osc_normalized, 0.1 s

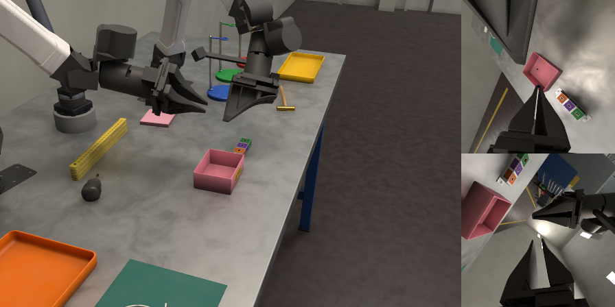R 380 -3 948, 90 39 -19, -18 74 65, 15. L 415 44 915, 16 -65 -74, -45 62 -64, 4. Camera 839 -708 1340, -41 75 -51, 87 49 2

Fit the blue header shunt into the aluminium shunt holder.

[0.002, 0.019, 0.002, -0.005, -0.023, 0.011, 0.61, -0.002, 0.011, 0.017, -0.074, 0.093, 0.139, 0.92]
